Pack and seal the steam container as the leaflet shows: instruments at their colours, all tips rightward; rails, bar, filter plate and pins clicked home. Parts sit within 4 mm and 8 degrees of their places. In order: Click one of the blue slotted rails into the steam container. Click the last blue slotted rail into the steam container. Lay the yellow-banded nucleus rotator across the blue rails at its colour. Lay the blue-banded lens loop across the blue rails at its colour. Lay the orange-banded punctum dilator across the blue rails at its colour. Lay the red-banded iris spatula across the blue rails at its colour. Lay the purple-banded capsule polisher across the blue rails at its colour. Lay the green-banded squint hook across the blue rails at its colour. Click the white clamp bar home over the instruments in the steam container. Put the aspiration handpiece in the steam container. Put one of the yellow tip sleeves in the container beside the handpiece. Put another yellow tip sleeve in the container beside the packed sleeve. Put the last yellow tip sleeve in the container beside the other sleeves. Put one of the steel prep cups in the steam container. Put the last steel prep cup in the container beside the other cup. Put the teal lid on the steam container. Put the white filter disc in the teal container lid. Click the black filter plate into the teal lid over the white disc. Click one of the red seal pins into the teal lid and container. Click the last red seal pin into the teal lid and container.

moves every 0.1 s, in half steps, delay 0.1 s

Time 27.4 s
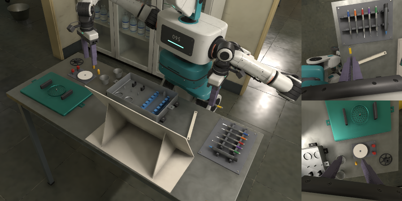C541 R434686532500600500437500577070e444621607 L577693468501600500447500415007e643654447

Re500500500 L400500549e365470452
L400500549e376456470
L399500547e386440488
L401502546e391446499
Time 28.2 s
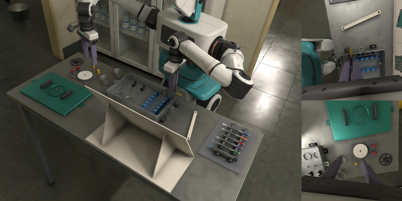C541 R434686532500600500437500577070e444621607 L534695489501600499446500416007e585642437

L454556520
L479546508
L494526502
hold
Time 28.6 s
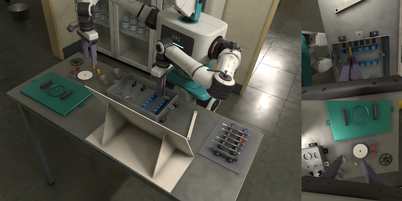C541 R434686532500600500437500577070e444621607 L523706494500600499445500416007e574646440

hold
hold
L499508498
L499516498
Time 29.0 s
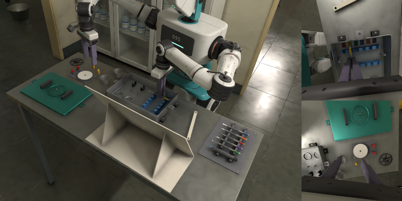C541 R434686532500600500437500577070e444621607 L523708494500600500445500416007e574647440

L500520500
L500518500
L500510500
hold
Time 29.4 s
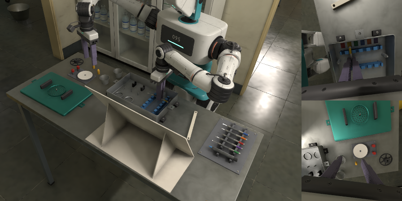C541 R434686532500600500437500577070e444621607 L523712494500600500445500416007e574649439

hold
L500500500502500499510
L500500500502500499506
hold
hold
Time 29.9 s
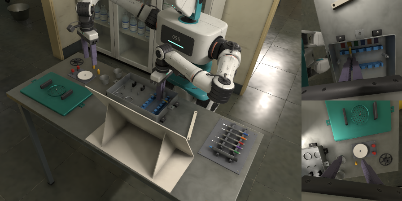C541 R434686532500600500437500577070e444621607 L523712494500600501445500416007e574650439

hold
hold
L502492499
L504474499
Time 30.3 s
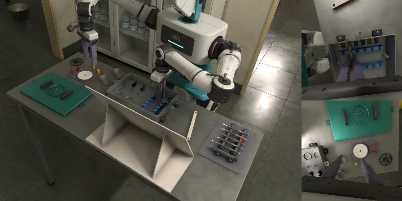C541 R434686532500600500437500577070e444621607 L523712494500600501445500416013e574650439

L514452492498500501508
L534434480
L559436468
L577452458
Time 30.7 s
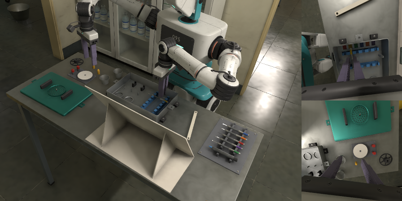C541 R433686532500600500437500577070e444621607 L527702492499600500445499416013e579645438

L586470454501500498500
L592486450
L593496449
L593500449
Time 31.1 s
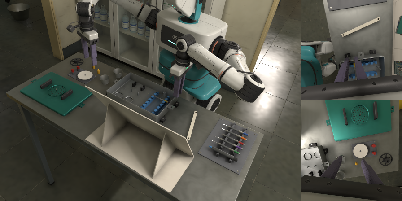C541 R434686532500600500437500577070e444621607 L545694482499600500445500416021e602644435

L593500447
L595500449
L595502449
L593502449
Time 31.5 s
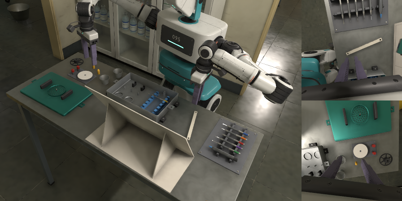C541 R434686532500600500437500577070e444621607 L565694470499600500445500416021e632649442

L593502449
L593500447
L593504447e582516586
Re500504500 L593510447e565518587
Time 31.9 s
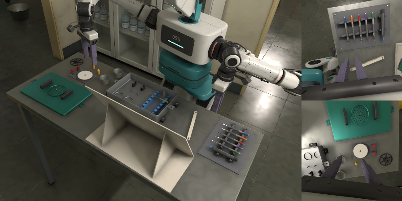C541 R434686532500600500437500577070e444621607 L586694459499600501445500416021e657652459

L590522450e557508585
L581538455e546484586
L563548467e534474571
L536544479e515488537
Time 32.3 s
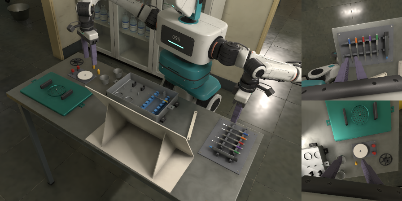C541 R434685532500600500437500577070e444621607 L605699448499600501445500416021e670653479

L512532490e506498515
hold
L500504500
hold
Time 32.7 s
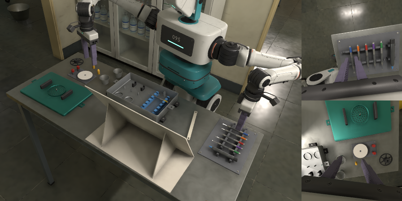C541 R434686532500600500437500577070e444621607 L609706445500600500445500416021e672651484

hold
L500512500
L500522500
L500526500
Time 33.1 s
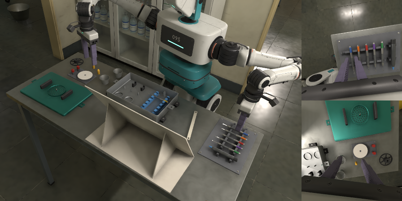C541 R434686532500600500437500577070e444621607 L609709445500600500445500416021e673650484

L498522501500500500480
L500514500
L499506498
hold
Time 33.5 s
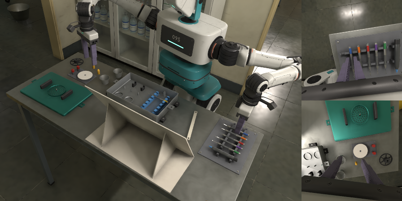C541 R434686532500600500437500577070e444621607 L609712445500600500445500416007e673650485

L500502500
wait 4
L498482501
L493460504
L476434509
